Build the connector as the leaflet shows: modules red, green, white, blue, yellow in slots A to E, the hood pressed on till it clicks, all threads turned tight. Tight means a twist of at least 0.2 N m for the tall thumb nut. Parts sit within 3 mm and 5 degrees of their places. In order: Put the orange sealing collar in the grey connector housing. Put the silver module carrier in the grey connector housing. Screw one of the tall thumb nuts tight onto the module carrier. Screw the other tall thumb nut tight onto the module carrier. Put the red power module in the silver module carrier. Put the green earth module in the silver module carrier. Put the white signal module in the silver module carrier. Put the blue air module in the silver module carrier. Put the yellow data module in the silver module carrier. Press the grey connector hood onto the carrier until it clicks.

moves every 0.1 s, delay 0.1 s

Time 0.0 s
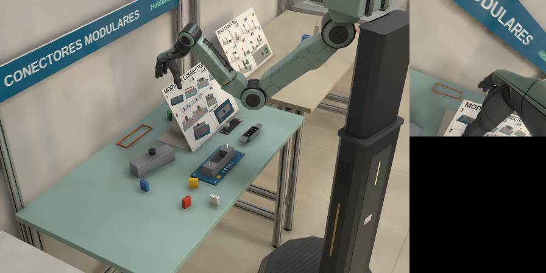C533 R462759745500600500434500576115t519487648i527625649m505626650r484626645e547761714

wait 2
Ri501500500m501500500r500488501
Ri502500500m502500500r500451492
Ri503500500m502500500r502431465
Rm502500500r503443438
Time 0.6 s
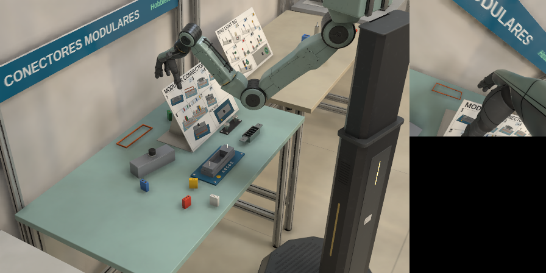C533 R462759745500600500434500576115t519487648i529625649m507626650r483589642e547761714

Rr504475447
hold
Rr500500492
hold
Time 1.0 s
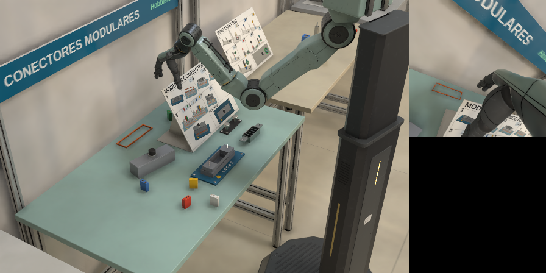C533 R462759745500600500434500576115t519487647i530625649m508626650r487549581e547761714

B500500501
B500500505
B500500511
B500500516
B500500521
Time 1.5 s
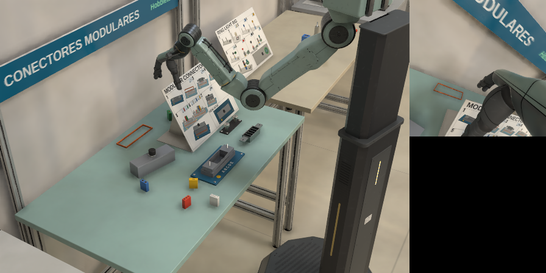C533 R461759742500600500433500574115t519487647i530625649m508626650r487549580e547761713

R500500499 B500500525
B500500530
R500500499 B500500535
B500500539
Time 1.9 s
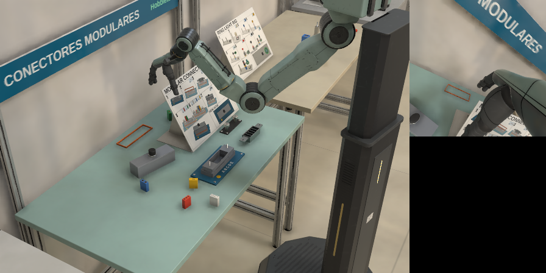C533 R457759729500600500428500569115t519487647i530625649m508626650r487549580e545761706

B500500543
B500500547
B500500551
B500500554
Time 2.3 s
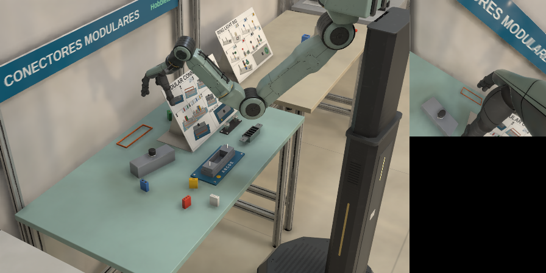C533 R453759706500600500419500559115t519487647i530625649m508626650r487549580e543761695

R500500499 B500500557
B500500560
B500500563
B500500565
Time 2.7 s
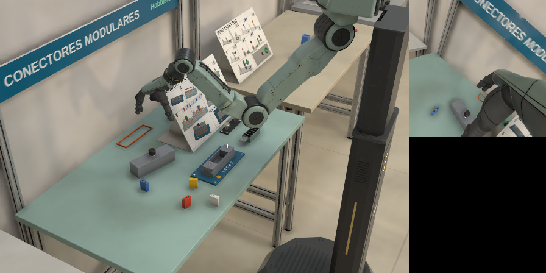C533 R452760674500600500410500544115t519487647i530625649m508626650r487549580e543760679

B500500566
B500500568
B500500569
B500500569
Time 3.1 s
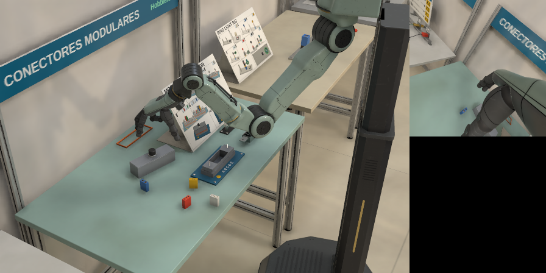C533 R459760638500600500403500525115t519487647i530625649m508626650r487549580e546760661

B500500569
B500500569
B500500569
B500500568
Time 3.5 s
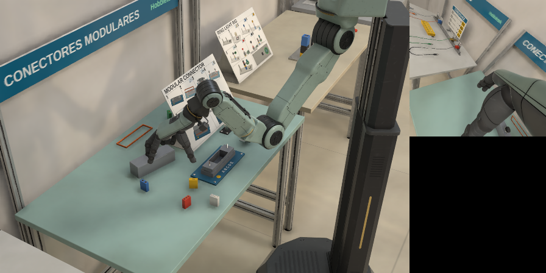C533 R473760602500600500400500504115t519487647i530625649m508626650r487549580e554760644

B500500567
B500500566
B500500564
B500500561
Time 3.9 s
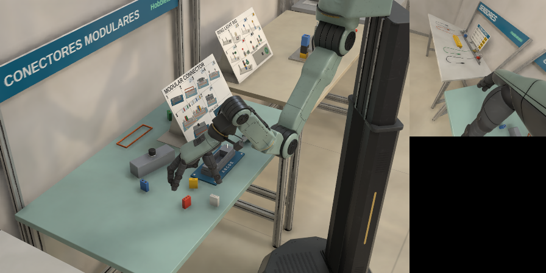C533 R494760572500600500401500483115t519487647i530625649m508626650r487549580e564760629

B500500558
B500500555
B500500552
B500500548
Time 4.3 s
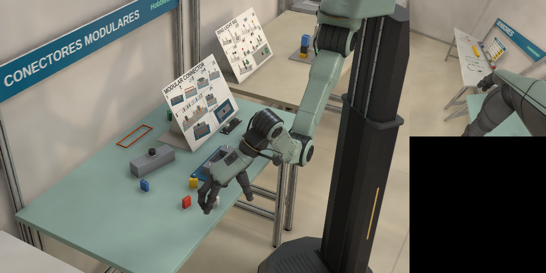C533 R517760549500600500406500465115t519487647i530625649m508626650r487549580e576760618

B500500544
B500500541
R499499501 B500500537
B500500532
